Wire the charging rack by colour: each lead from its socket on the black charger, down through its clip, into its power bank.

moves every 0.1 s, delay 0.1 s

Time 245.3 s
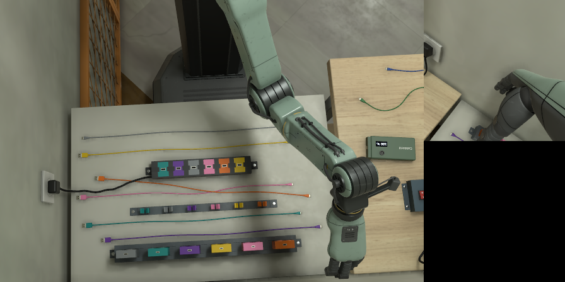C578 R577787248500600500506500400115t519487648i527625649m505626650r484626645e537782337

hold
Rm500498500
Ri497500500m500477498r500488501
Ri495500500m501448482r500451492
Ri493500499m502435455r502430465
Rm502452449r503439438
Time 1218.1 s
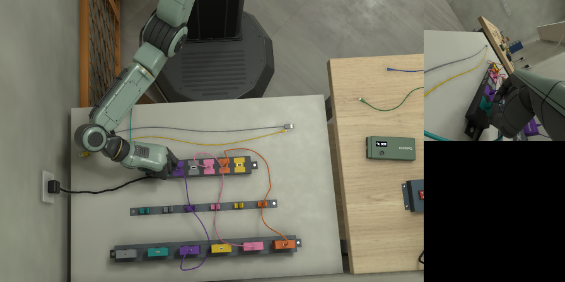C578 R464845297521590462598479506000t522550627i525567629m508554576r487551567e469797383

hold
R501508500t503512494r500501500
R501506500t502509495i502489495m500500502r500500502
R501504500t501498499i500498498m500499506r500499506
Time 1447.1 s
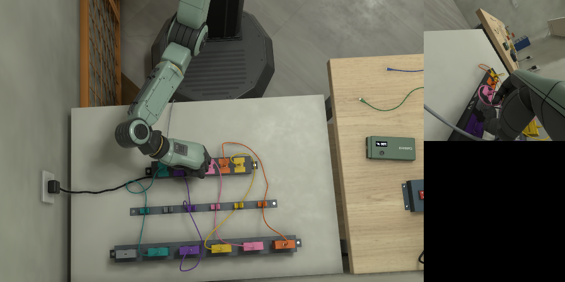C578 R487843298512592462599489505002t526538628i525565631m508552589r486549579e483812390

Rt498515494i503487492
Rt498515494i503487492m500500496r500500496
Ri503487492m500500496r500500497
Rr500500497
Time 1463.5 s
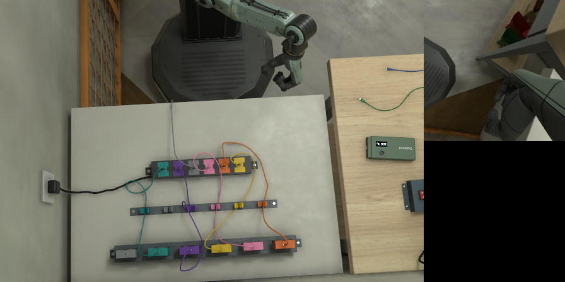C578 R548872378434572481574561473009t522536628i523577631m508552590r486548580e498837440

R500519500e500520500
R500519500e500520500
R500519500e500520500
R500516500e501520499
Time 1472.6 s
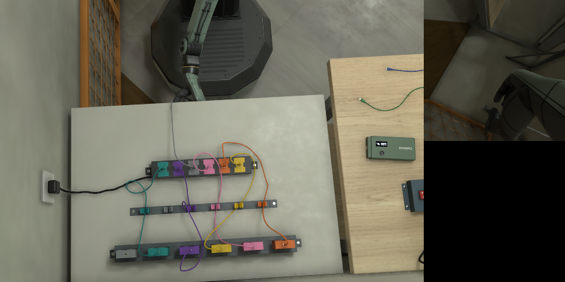C578 R469934361438529427576499435006t522538628i524574630m508552589r486548579e502842463

R494501493t500501500i500498500m500500501r500500501
R496500495t499499502i499503502
Rt500500501
hold
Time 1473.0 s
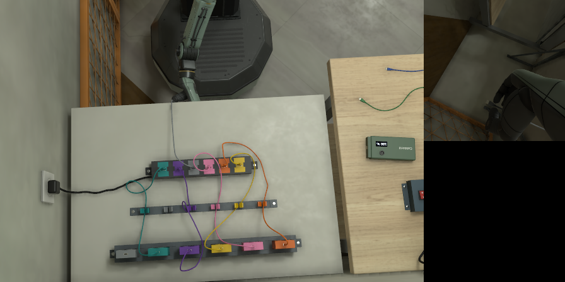C578 R466934358438528427576500435005t522539629i524573630m508552589r486548580e500842459

hold
hold
Rt500504500i500496500
R501499501t500505500i501495500
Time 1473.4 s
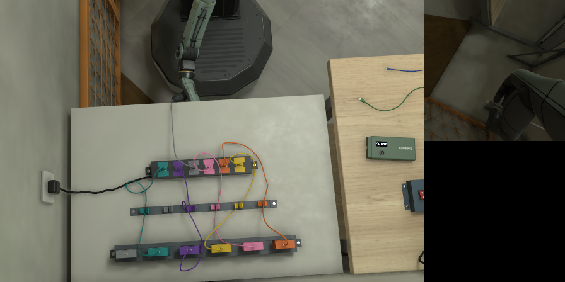C578 R467934358438528427576500435005t522539629i524574631m508552589r486548580e500842460

Rt500505500i501495500
Rt500503500i501495500
Rt500503500i500495500
Rt500503500i500495500
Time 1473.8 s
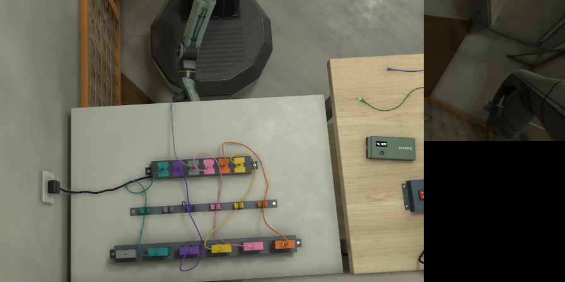C578 R467934358438528427576500435000t522544629i525568631m508552589r486548580e501842460

Rt500500499i500496500
Rt501503498i501496498m500500499r500500499
Rt501506497i502493496m500500496r500500497
Rt501509496i502492495r500500496
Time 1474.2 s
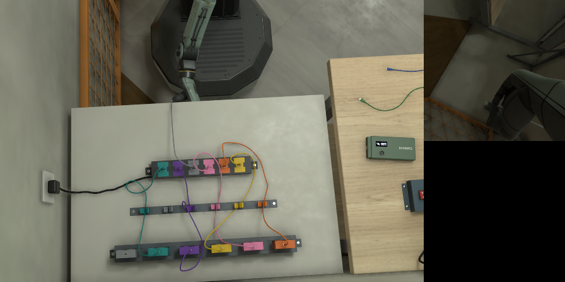C578 R467934358438528427576500435000t522545628i525564631m508552589r486548579e501842460

Rm500500496
Rm500500496r500500497
Rt501508496m500500496r500500497
Ri501492495m500500496r500500497
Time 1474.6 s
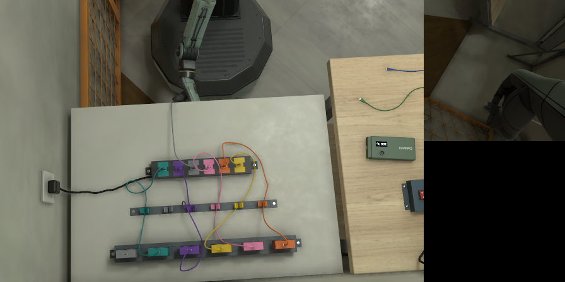C578 R467934358438528427576500435000t522546628i526564631m508553583r487548575e501842460

Rm500500496r500501497
Rm500500496r500501497
Rm500500497r500501497
R501501498501501498500m500501497r500501497
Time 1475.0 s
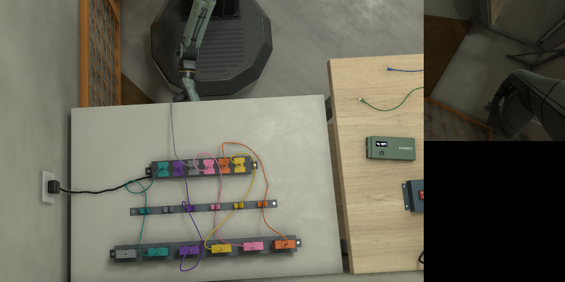C578 R467934358438528427576500435000t522546628i526564631m508553578r486550570e501842460

R503503496504502497500
R506504494507503496500
R509504492510505494500r500502499
R512502491512507492500
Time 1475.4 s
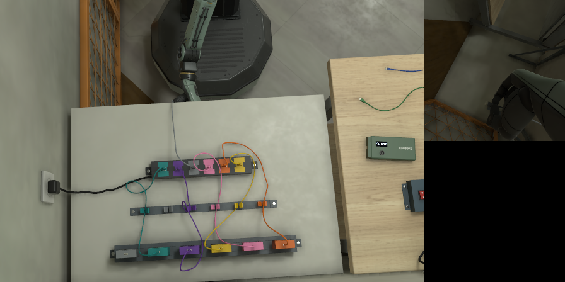C578 R469936356436540434573502431000t522546628i526564631m508554576r486551568e502842463

R515500493513508491500
R517497494513509490500
R517494497513510490500
R517490499513511491500
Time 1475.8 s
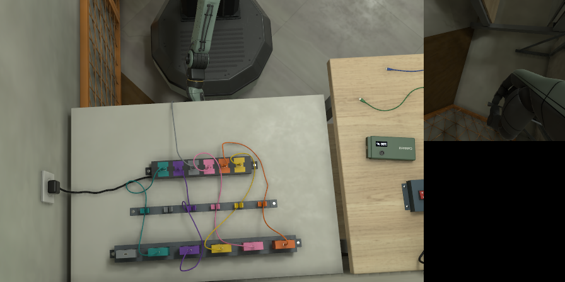C578 R476936354436560453563506422000t522546628i526564630m508554576r486552568e503842468

R516487501513513491500
R516483503513514491500
R515480505512514491500
R513476508512515491500
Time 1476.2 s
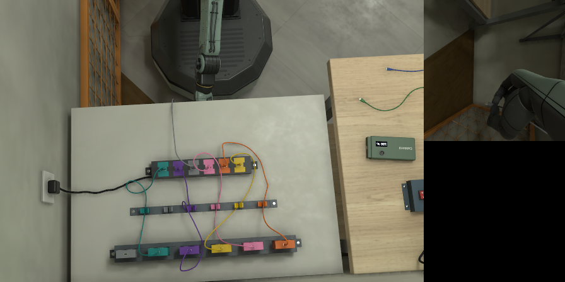C578 R483929356438576479547514413000t522546628i526564630m508554576r486552568e502842470

R512473511513516491500
R510470514513518489500
R508468518513519488500
R505465524513521487500
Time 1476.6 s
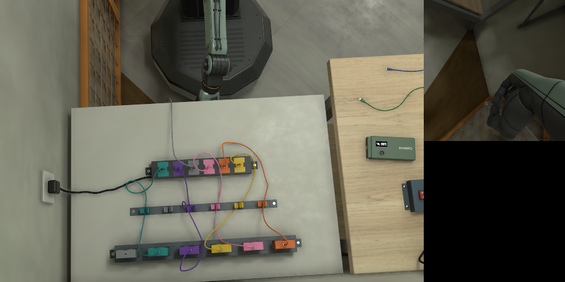C578 R488918363448585505529524407000t522546628i526564630m508554576r486552568e501842470

R502462527512523486500
R500459528511524485500
R498457527510525486500
R497453522506526488500
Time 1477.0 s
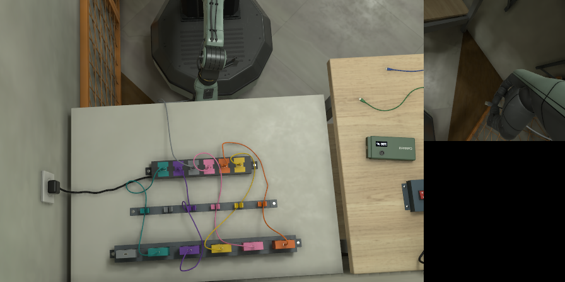C578 R491901376475591533503535406000t522546628i526564630m508554576r486552568e502842470

R498449515502525491500
R499446507497523494500
R499446498492522497500
R499446490488520500500
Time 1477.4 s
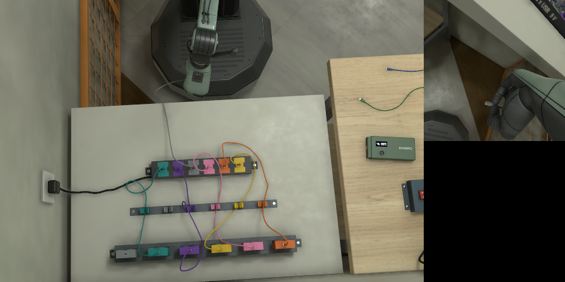C578 R492878381500594535474534410000t522546628i526564630m508554576r486552568e502842470

R500447484485519502500
R500449480484520503500
R499451477484522503500
R499453474486523501500
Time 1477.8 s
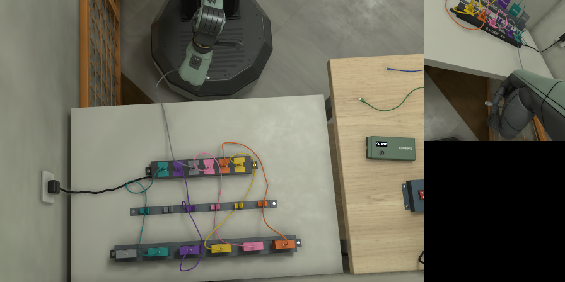C578 R492855374505599512446512417000t522546628i526564630m508554576r486552568e502842465

R499456472488523499500
R499461473490519497500
R500467477492514496500
R500476483494509497500
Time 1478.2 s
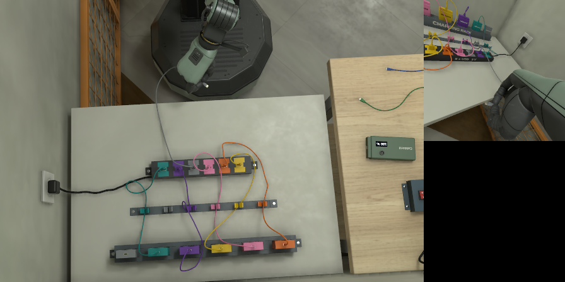C578 R492835360509599490421501438000t522546628i526564630m508554576r486552568e503841447

R500485489496505498500
R500492494
hold
hold
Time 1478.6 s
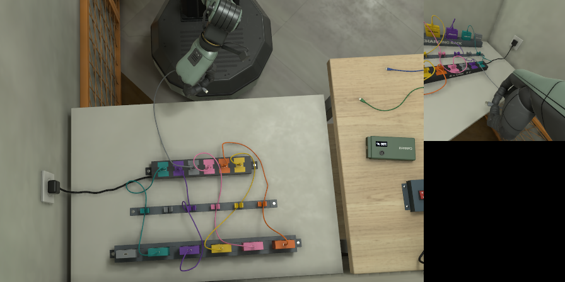C578 R492830357510599486418500442000t522546628i526564630m508554576r486552568e504840442

hold
B503500500
B513500500
B527500500
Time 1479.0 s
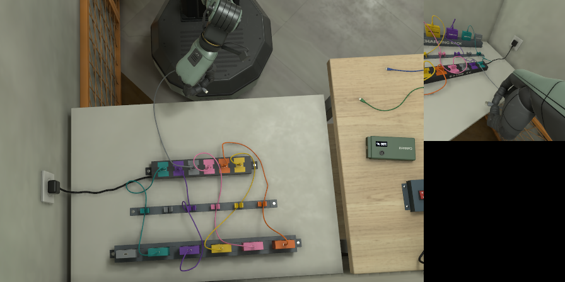C578 R492830355510598486419500442000t522546628i526564630m508554576r486552568e504840440

B539500500
B547500501
B550500501
B548500501
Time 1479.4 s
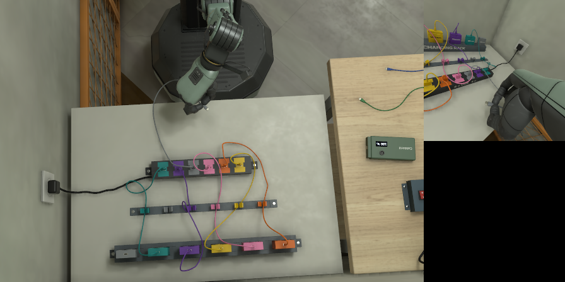C578 R494831335510599486419500442000t522546628i526564630m508554576r486552568e505840420

B541500500
B531500500
B519500500
hold
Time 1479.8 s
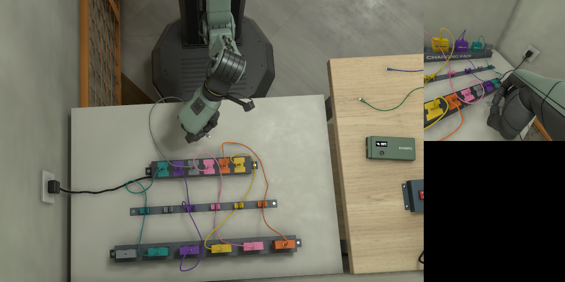C578 R494831321510599487419500442000t522546628i526564630m508554576r486552568e506840406

hold
hold
hold
hold
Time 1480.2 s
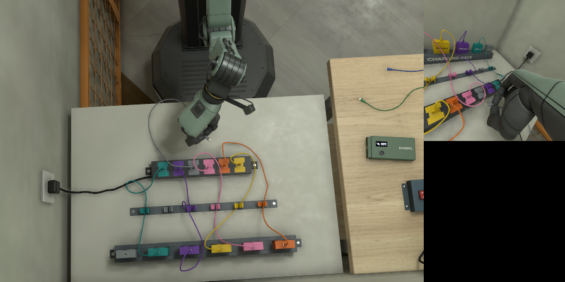C578 R494830321510598486419500442000t522546628i526564630m508554576r486552568e506840406

hold
R500500501
hold
hold
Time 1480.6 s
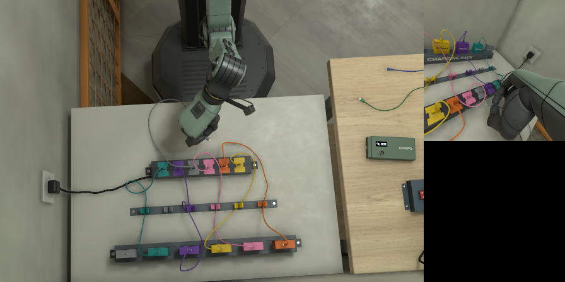C578 R494830321510599486419500442000t522546628i526564630m508554576r486552568e506840406

hold
R498500494499502501500
R495500488497503501500
R490500479496506501500
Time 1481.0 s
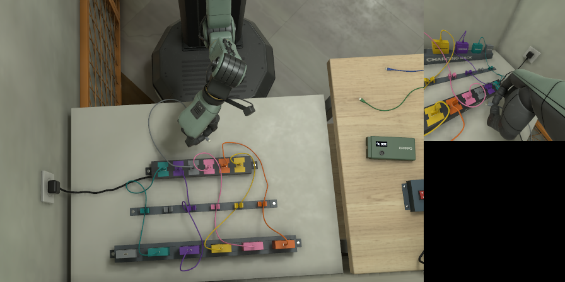C578 R494831319509598485418499443000t522546628i526564630m508554576r486552568e506840405

R484500470496509501500
R480501462496511500500
R478503456497514500500
R478506454499516499500
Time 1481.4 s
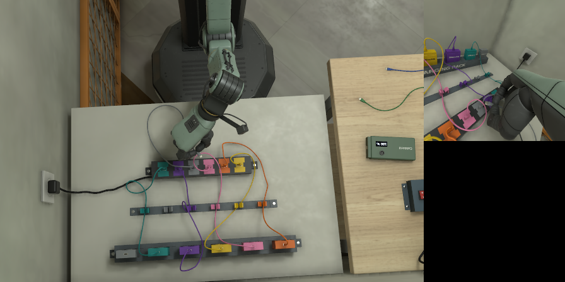C578 R486831304506597478410496456000t522546628i526564630m508554576r486552568e505836393

R477509455501517499500
R476512458503517499500
R475514462505517500500
R477515467505516500500
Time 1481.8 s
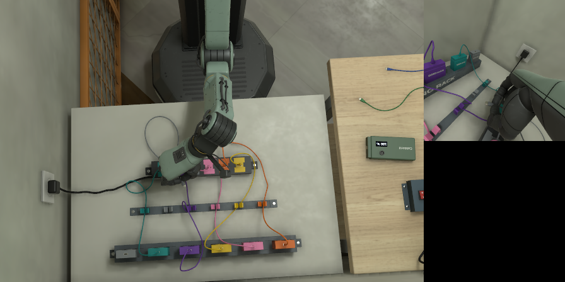C578 R474837283502598483401499483000t522546628i526564630m508554576r486552568e503828375

R479515471505515500500
R485515475505514500500
R492515479505511501500
R498513484504508501500
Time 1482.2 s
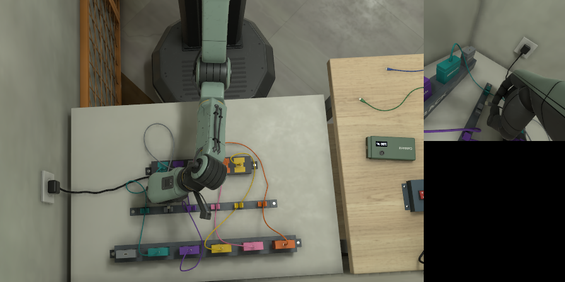C578 R467843273500599490400500502000t522546628i526564630m508554576r486552568e501818361

R503510488502505501500
R503508490
R502507491500500501500
R501505493
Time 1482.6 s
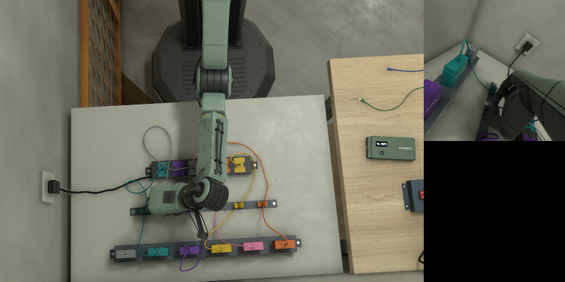C578 R468848268498600494400498509000t522546628i526564630m508554576r486552568e502814356

hold
hold
hold
hold
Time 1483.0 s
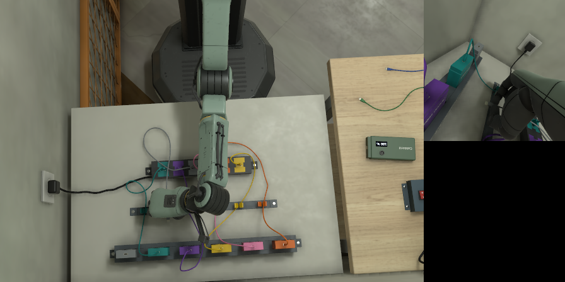C578 R468848267498600493400498508000t522546628i526564630m508554576r486552568e502813356

hold
Rr499499503
hold
hold
Rr499499503
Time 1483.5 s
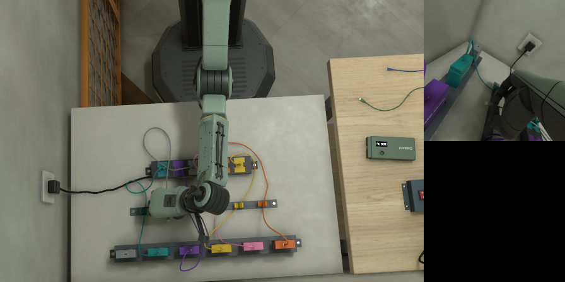C578 R468848267498600493400498508000t522546628i526564630m508554576r486551570e502814356

hold
Rr499500503
Rr499500503
Rr499500503
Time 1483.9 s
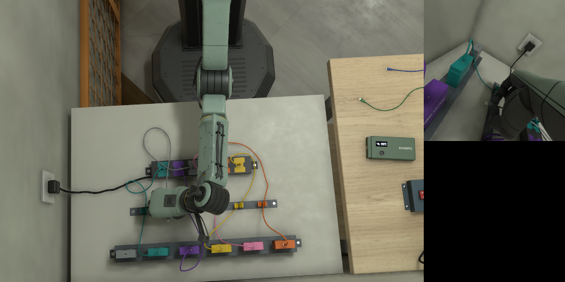C578 R468848267498600493400498508000t522546628i526564630m508554576r484551574e502814356

Rr500500503
Rr500500503
Rr500500503
Rr500500503
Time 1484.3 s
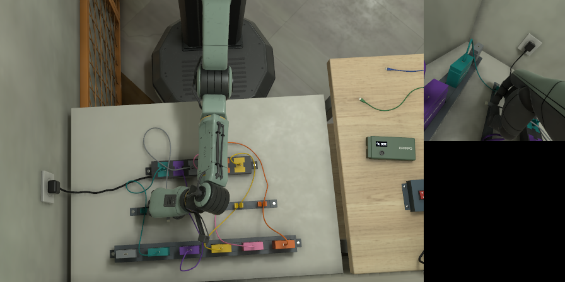C578 R468848267498600493400498508000t522546628i526564630m508554576r484550578e502814356

Rr501497499
Rr501500503
Rr501500504
Rr500500504
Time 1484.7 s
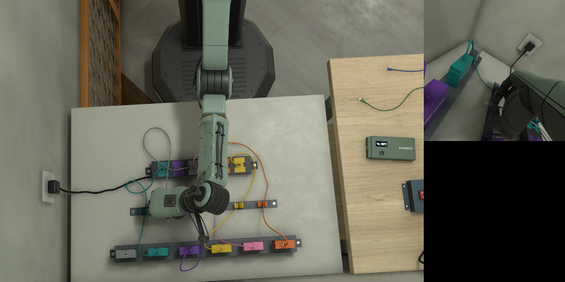C578 R468848267498600493400498508000t522546628i526564630m508554576r485549580e502814356

Rr499500504
Rr499501504
Rr499501504
Rr500501504
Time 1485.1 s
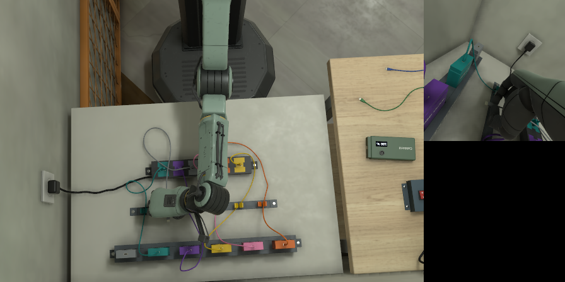C578 R468848267498600493400498508000t522546628i526564630m508554576r484550586e502814356

Rr500501504
Rr501501504
Rr500501504
Rr500501504
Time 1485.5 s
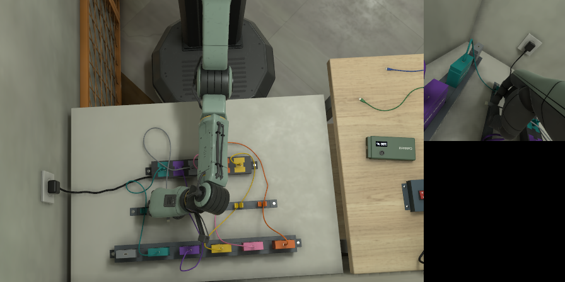C578 R468848267498600493400498508000t522546628i526564630m508554576r485551591e502814356

Rr500502504
Rr501497500
Rr501500502
Rr500502504
